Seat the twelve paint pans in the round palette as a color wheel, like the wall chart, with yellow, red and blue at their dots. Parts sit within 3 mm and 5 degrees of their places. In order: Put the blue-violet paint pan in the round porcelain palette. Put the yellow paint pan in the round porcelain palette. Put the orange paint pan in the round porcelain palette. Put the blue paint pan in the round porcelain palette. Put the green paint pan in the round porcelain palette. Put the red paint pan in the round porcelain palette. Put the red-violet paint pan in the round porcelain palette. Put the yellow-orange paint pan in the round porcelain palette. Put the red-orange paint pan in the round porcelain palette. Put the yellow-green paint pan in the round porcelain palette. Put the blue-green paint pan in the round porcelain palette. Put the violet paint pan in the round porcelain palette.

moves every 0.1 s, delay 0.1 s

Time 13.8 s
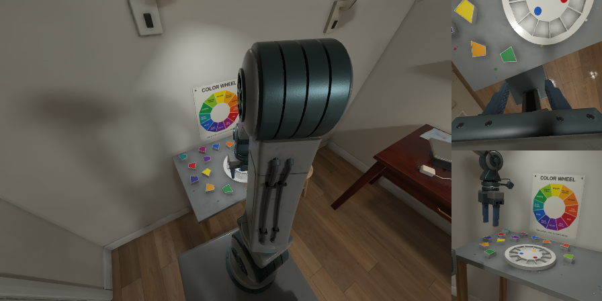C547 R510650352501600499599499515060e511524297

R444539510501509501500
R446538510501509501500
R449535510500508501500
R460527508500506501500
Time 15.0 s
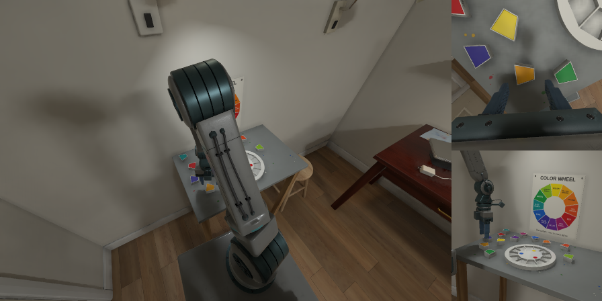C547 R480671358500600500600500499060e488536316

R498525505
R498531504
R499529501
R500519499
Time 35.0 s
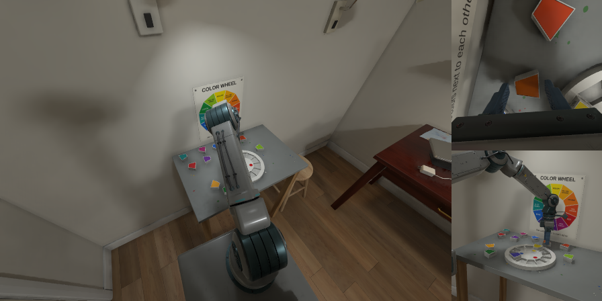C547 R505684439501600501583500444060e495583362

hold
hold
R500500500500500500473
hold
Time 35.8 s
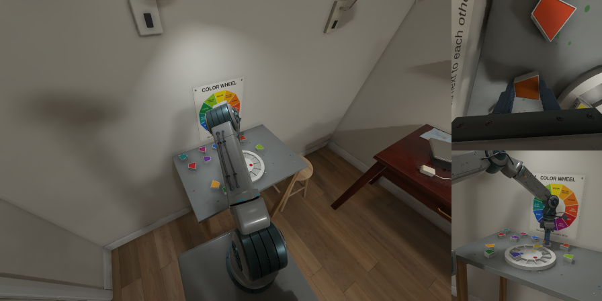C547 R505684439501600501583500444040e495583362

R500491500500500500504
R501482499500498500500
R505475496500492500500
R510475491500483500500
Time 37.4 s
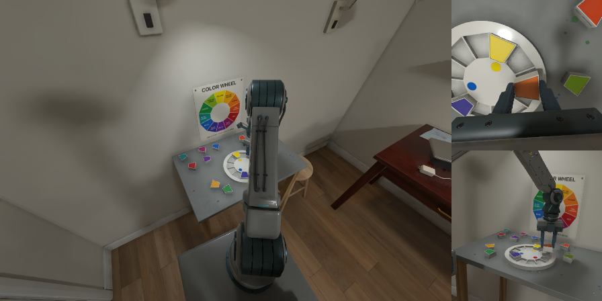C547 R536675413500600500553500585040e526556350

hold
hold
hold
R499502500
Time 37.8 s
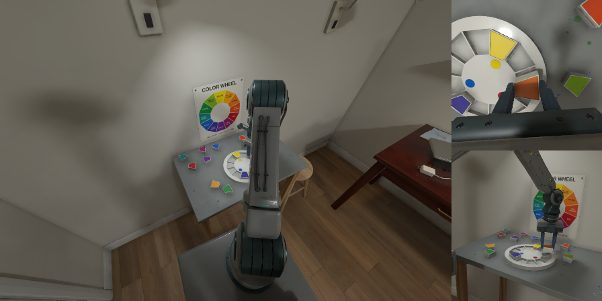C547 R536675413500600500553500585040e526557350

R499504500
R500506500
R500506500e496503503
R500506500
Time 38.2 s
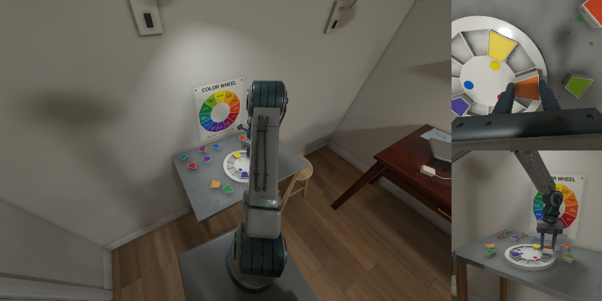C547 R536678413500600500553500585040e525558351

R500506500
R500506499
R500506500
R500506500
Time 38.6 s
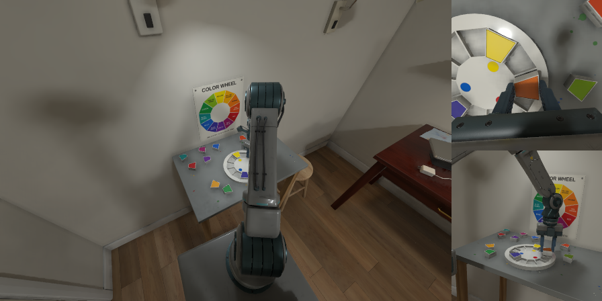C547 R535680413500600500553500585040e525559352

R500506500
R500505500
R500504500
R500503500500500500520
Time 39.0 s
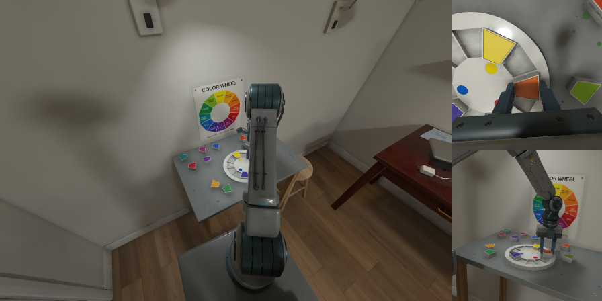C547 R536683413500600500553500585040e525561353

hold
hold
hold
hold
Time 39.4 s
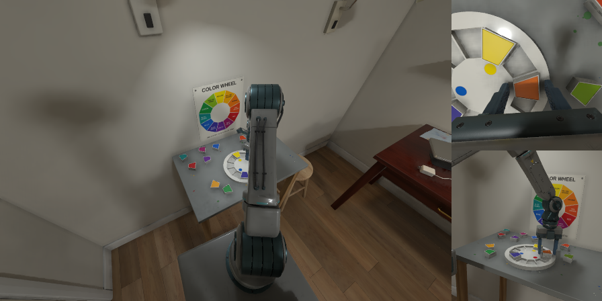C547 R536683413500600500553500585060e525561353

hold
R500491500
R498483501
R491480503500505500500
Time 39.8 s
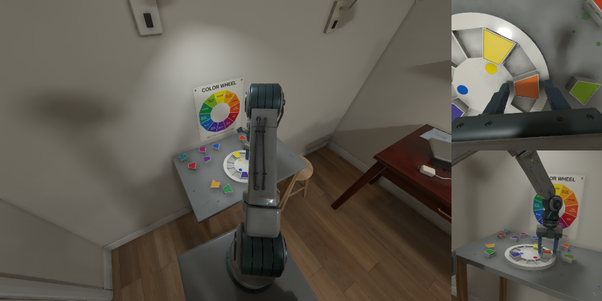C547 R535680413500600500553500585060e525559352

R481484507500512500500
R467490513500521500500
R457494518500528499500
R449498520499532500500
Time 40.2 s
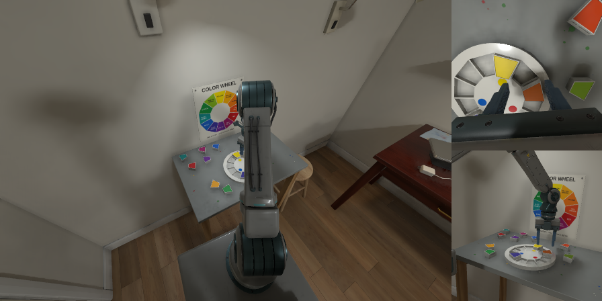C547 R523675418500600501574499567060e515559352

R446499522500534500500
R446500522500535500500
R446500522500535500500
R447503521500534500500
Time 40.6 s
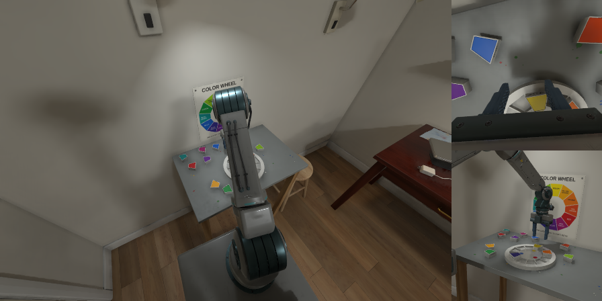C547 R501674427500600500597500524060e499566354

R451505520500531500500
R462507515500524500500
R474508511501517500500
R487505506501509501500
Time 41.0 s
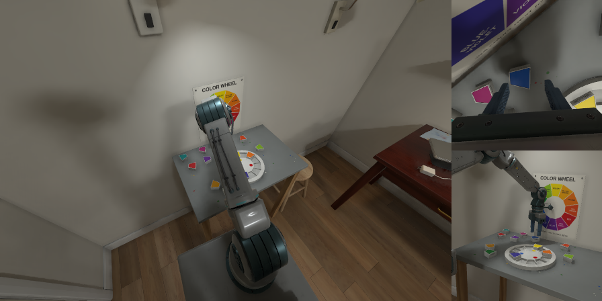C547 R484677433501600500599499489060e488576356

hold
R500500500500501500500
hold
hold
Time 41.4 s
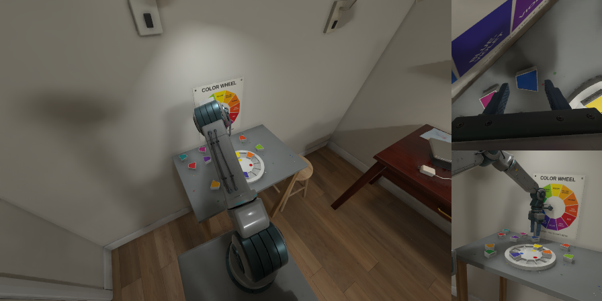C547 R483677434501600501599499485060e487577356

R501506500
R501513500
R500517500
R500515500
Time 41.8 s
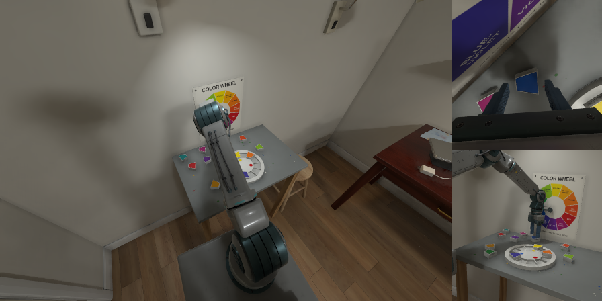C547 R483682434501600500599499485060e487579358

R500510500
R500505500
hold
hold
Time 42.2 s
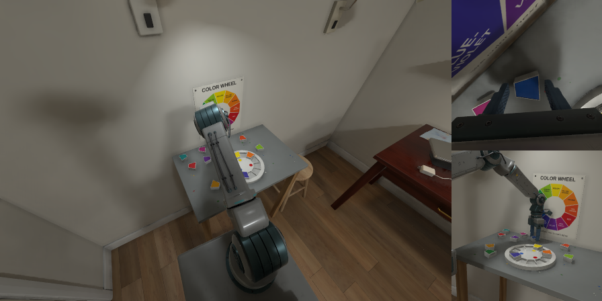C547 R483685434501600500599499485060e487581358

R500500500500500500473
hold
hold
hold
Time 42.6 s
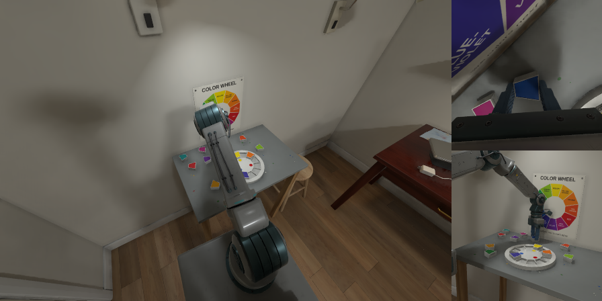C547 R483685434501600500599499485040e487581358

hold
hold
R500491500500500500504
R501482499500501500500
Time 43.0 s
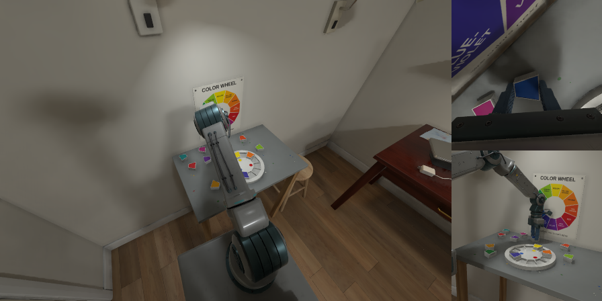C547 R483684434501600500599499485040e487580358

R505475492500507500500
R510475483500516500500
R516480472500529500500
R522487463500539500500
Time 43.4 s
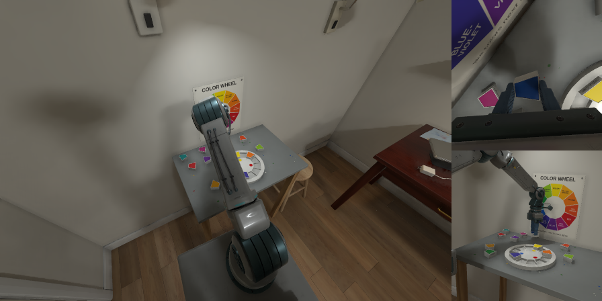C547 R487674428500600501593500464040e487570352

R525494457499545500500e491471476
R527497455499548500500e491475477
R528499454499549500500e493478478
R529499454500549500500e495480479
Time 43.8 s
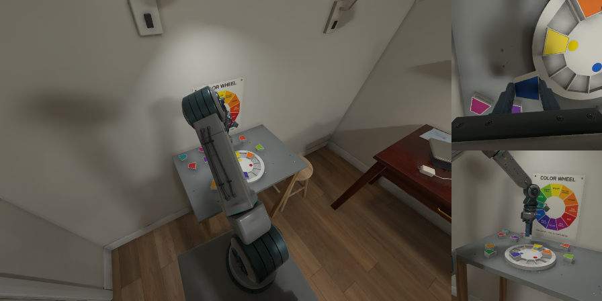C547 R498673409500600501550501413040e484559342

R528500453500549500500
R527500454499548500500
R526501456499546500500
R525503459499543500500
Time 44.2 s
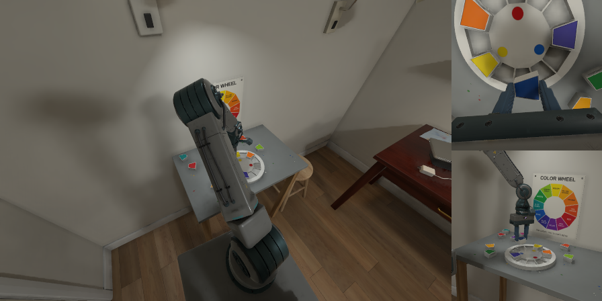C547 R509673391499600501483501401040e483551335

R520507467499534500500
R514508478500524499500
R507506489500513499500
hold
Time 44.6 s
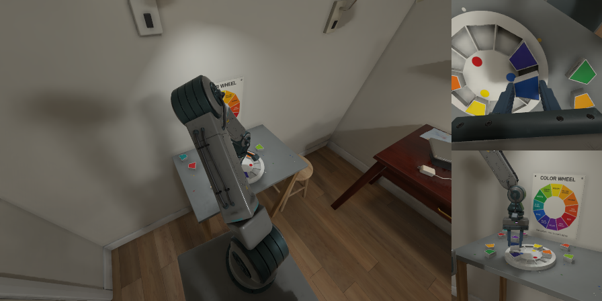C547 R515676380500600501448501415040e483550333

hold
hold
R500501500
R500503499
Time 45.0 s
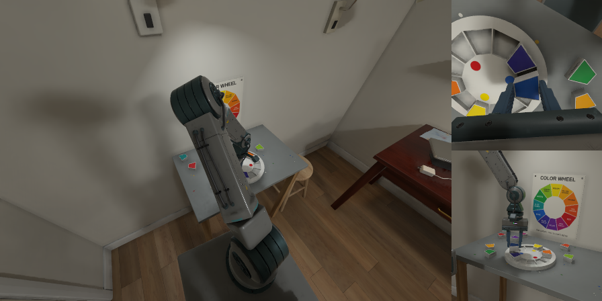C547 R515676380500600501448501415040e483550333

R500505499
R500506500
R500506500
R500506500
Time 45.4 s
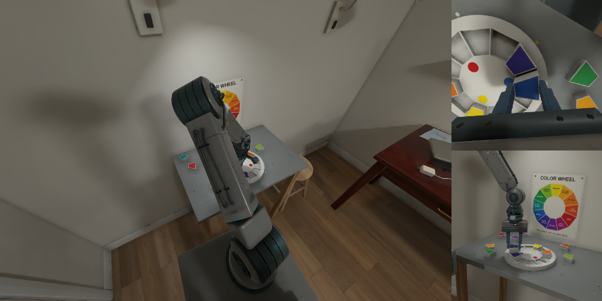C547 R515678380500600501448501415040e483551335

R500506500
R500506500
R500505500
R500505500
